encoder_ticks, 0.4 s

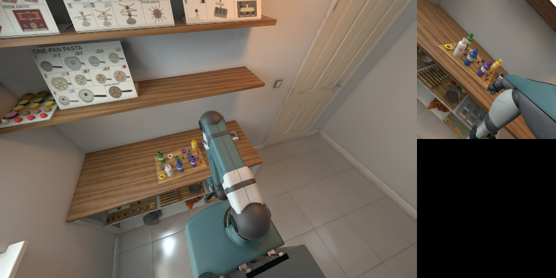R joints -1 68 146 -71 1, 334 19 202, 0 1 -100, 100 0 0, 96, tips 15 -12 123, 21 106 124, 4 106 125. Torso joints 971. Base. Camera 13 148 1099, 61 -21 -76, -33 -94 0
2040,2826,3707,1238,2054,96,15,-12,123,21,106,124,4,106,125,971,0,0,2048

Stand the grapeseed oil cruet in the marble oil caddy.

2019,2816,3696,1258,2053,79,15,0,124,21,91,125,4,94,125,971,0,0,2048
